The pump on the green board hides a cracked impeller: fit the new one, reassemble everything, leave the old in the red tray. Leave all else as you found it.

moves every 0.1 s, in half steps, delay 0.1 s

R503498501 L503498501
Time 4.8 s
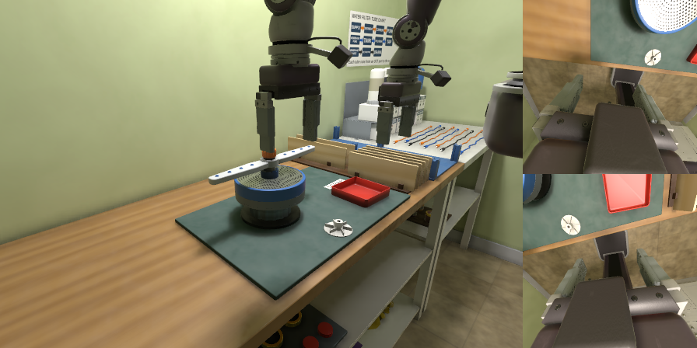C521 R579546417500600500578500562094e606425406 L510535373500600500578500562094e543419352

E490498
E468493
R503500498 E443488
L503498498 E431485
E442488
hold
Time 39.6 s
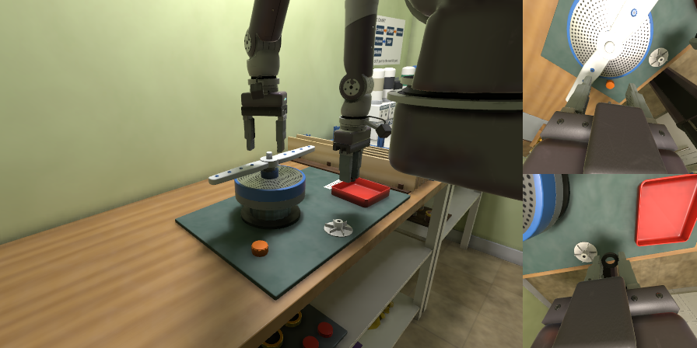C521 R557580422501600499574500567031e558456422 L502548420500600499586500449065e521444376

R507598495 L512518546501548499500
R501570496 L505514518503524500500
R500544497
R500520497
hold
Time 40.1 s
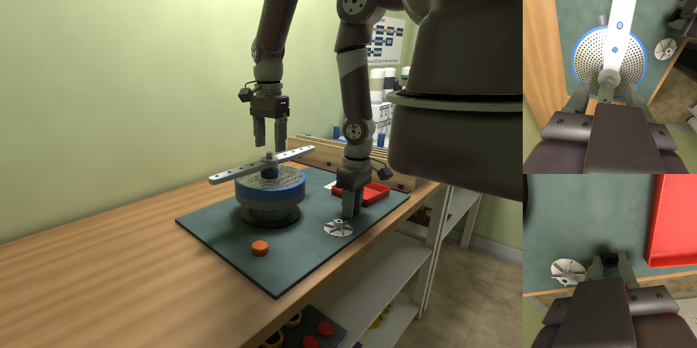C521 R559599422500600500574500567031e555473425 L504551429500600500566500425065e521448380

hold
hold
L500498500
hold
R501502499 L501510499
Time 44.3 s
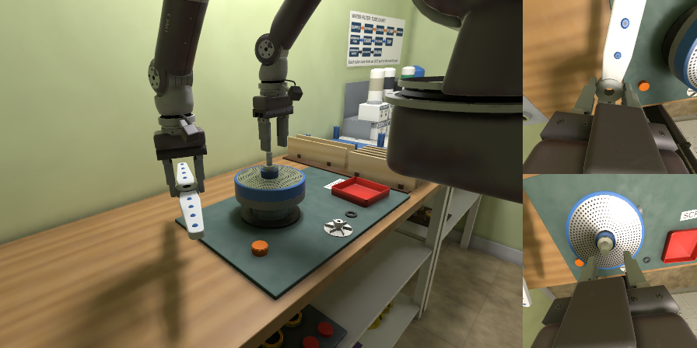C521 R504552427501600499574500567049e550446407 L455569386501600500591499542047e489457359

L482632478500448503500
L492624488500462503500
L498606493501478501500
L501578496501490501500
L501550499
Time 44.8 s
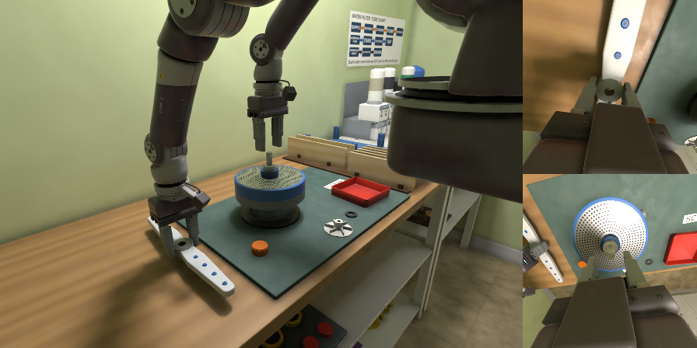C521 R503552427500600500574500567049e550447407 L452599383501600500574499567047e483483360

L503522500
L504506501
hold
hold
L503500500
hold
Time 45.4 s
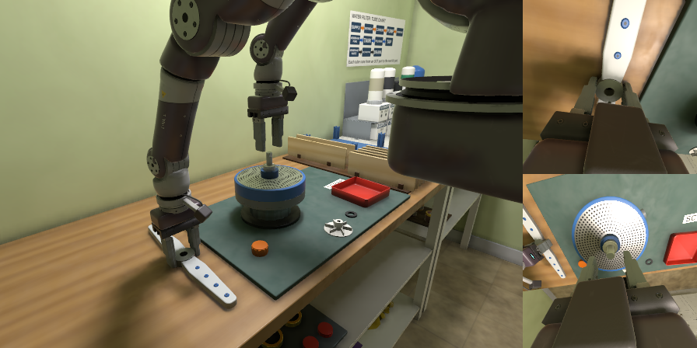C521 R503552427500600500574500567049e550447407 L452601383500600500574500567047e483486360

hold
R504498501
hold
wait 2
R501526501
R501552501
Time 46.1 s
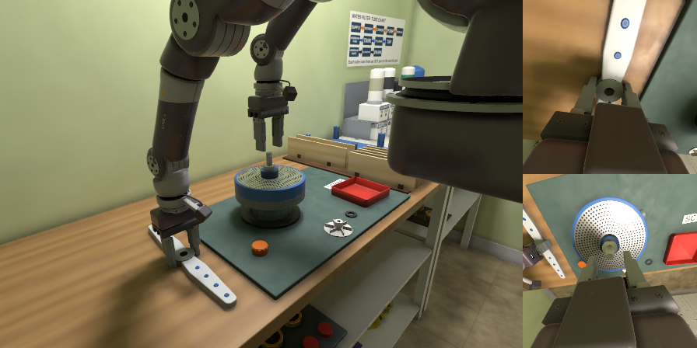C521 R503553427500600500574501567049e549448407 L452601383500600500574500567047e483486360

R501562501
R501552501501500501500
R504532498
R504512498501500501477 L503500500500500500517
hold
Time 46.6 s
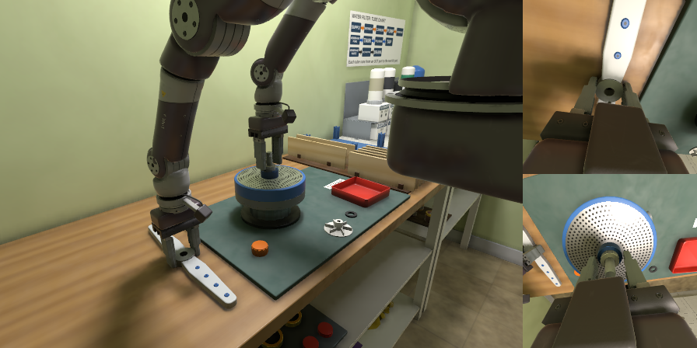C521 R503565427500600500574500567049e546456408 L452601383500600500574500567048e483486360

hold
hold
hold
R503498500
R503498500500500500490
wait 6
L504496498
hold
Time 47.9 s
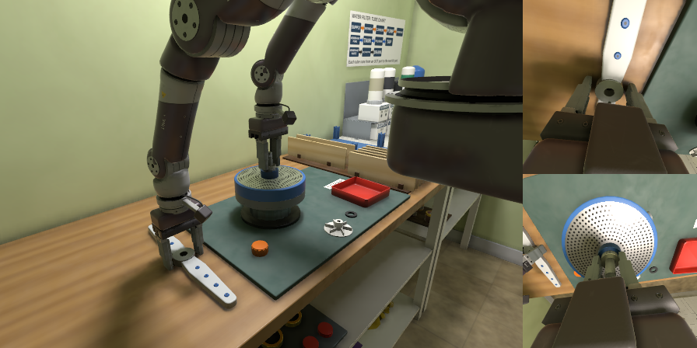C521 R503565428500600500574500567033e546456408 L452602383500600500574500567064e483486360

hold
hold
R503474500 L503474500
R503450500 L503448500
R503432500 L506420503
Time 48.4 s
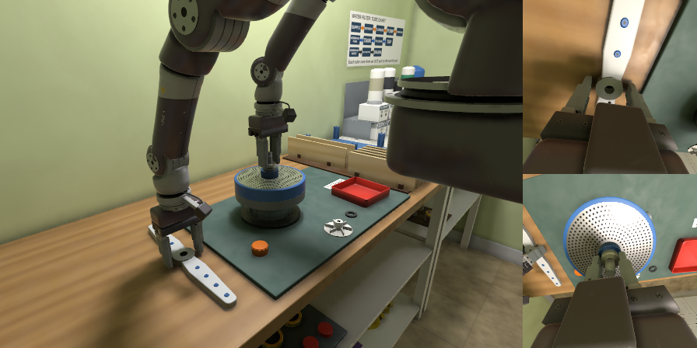C521 R503561428500600500574500567033e547452408 L452597383500600500574500567064e483481360

R504428498 L510404507
R508432500500502500500 L519388518
R517444502500504500500 L531382525
R544462508500510500500 L547386537
R576480512499518499500 L559396551
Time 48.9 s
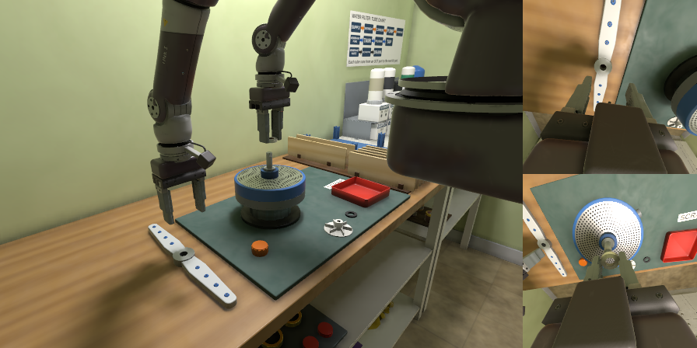C521 R507546428499600501576500565033e554441406 L458570388500600501574500567064e490457361

R608502518499526499500 L574412565
R625522520500530500500 L584428574
R625550520500532500500 L592446581
R614574517499532499500 L594462583500500500500
R590600514499532499500 L596476585
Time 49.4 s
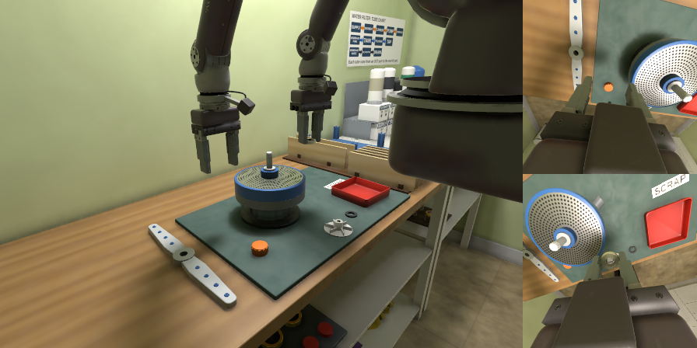C521 R536554433499600499590501543033e563436414 L479553407499600500574500567064e506445368

R568618511501530499500 L596484585
R546630506503526500500 L593492582
R528634502501524501500 L584498574
R515628498501516501500 L566500558
R507614498 L547500537
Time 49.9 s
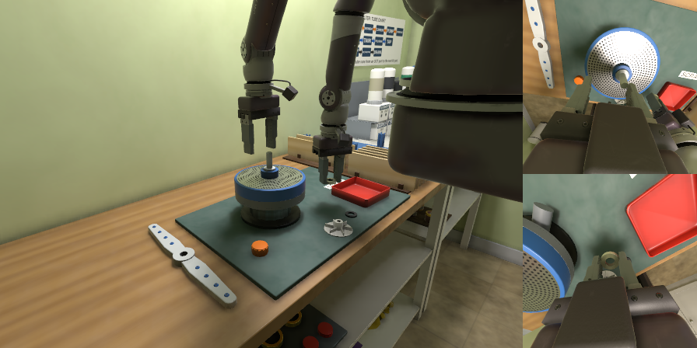C521 R547587435500600499598500521033e558461425 L500551427499600500574500567064e520448378

R500584497 L525498517
R498552496501500501500
R498524496
L501500496500500500500
hold
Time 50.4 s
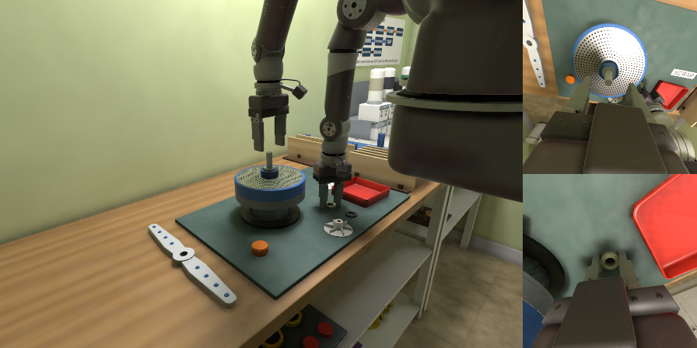C521 R547600435500600500598500521033e556473427 L503551429500600500574500567064e521449379

hold
L500498500
hold
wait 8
L500500497
L498500496
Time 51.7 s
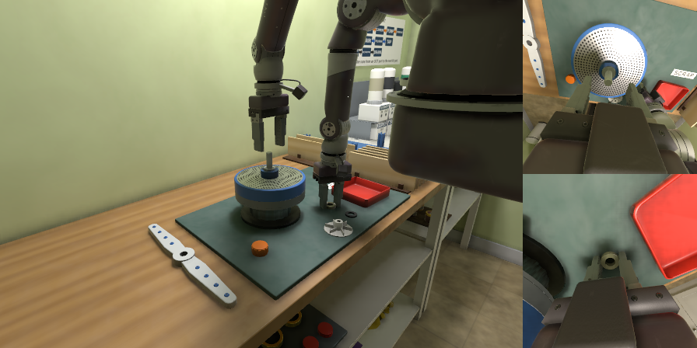C521 R547600435500600500598500521033e556473427 L503551429500600500574500567064e521449379

hold
hold
hold
L500516497
L500538497
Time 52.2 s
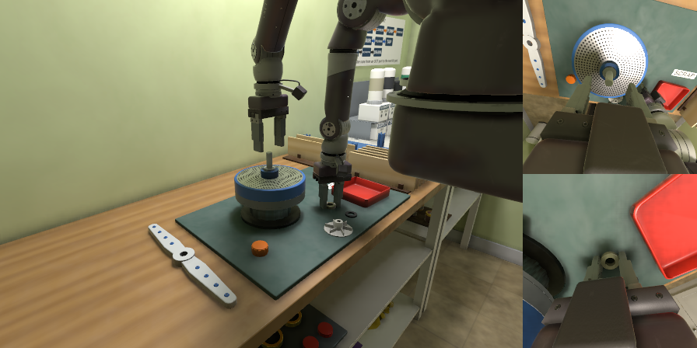C521 R547600435500600500598500521033e556473427 L503552429500600500574500567064e521450380

L500558497
L500566497
L500558497
L500542497
L503522497
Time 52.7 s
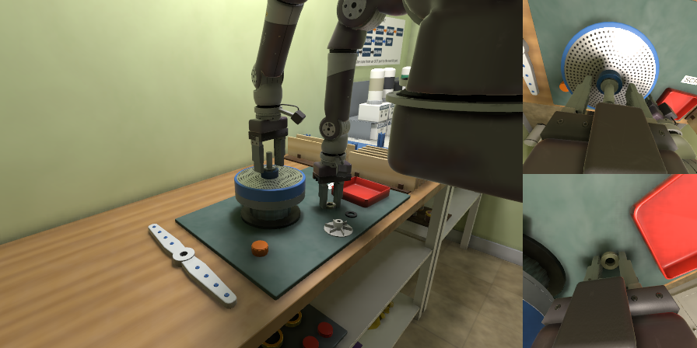C521 R547600435500600500598500521033e556473427 L503567429500600500574500567064e520460383

R501500499500500500515 L503508497500500500476
hold
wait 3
R500498497 L500498497500500500490
hold
hold
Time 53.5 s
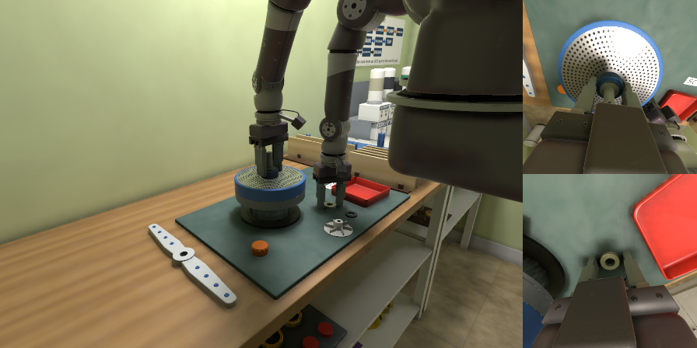C521 R547600435500600500598500521048e556474427 L503568429500600500574500567047e520461384

hold
hold
L501498499
R500498497
hold
R500498497
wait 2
L500476497
L500452497
L501434499
L501428499
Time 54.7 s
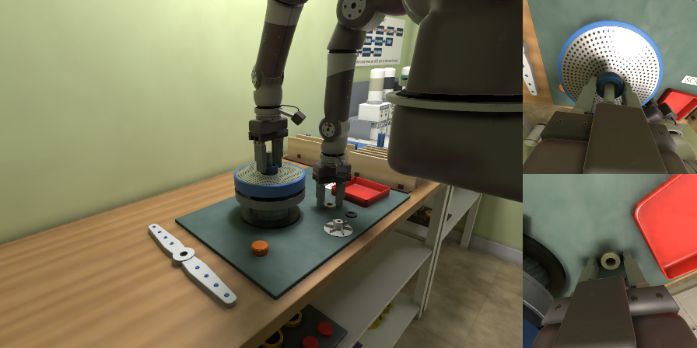C521 R547600435500600500598500521048e556474427 L503562429500600499574500567047e520455382

L501426499
L500428497500500500500
L499428499
R500494497 L497426497
R500474497500504500500 L487424488
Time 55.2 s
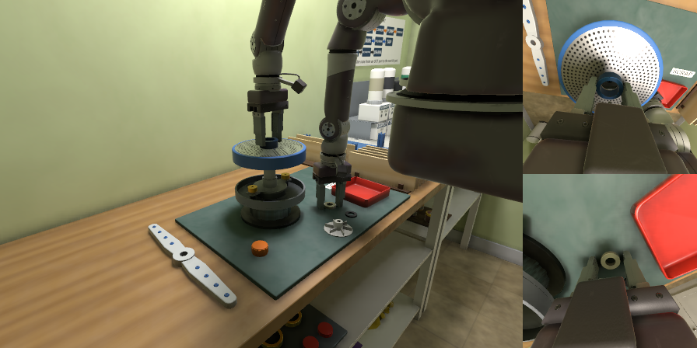C521 R547600435500600500598500521048e556473427 L503544429500600500574500567047e522443377

R500448497500512500500 L472426474
R496416499500538500500 L448448453
R489392498500564500488 L428472434
R475380501500588500500 L409490419
R459380503500600500500 L400496414
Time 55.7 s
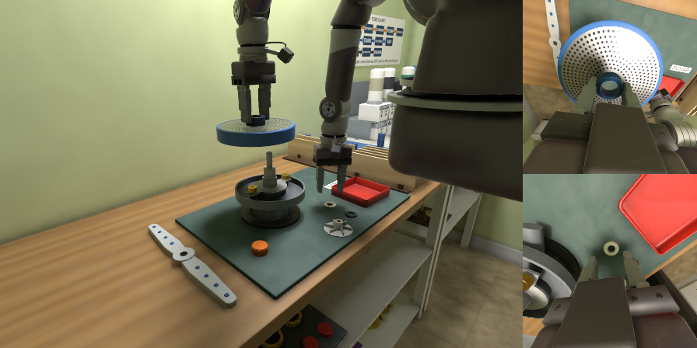C521 R546581435499600500599501488036e559453423 L490531419500600500574500567047e515434367

R436394504500606500500 L397504411
R417412505499608499500 L397508414
R403440509499608499500 L397514414
R401466510500608500500 L397520414
R420488508500604500500 L398528413
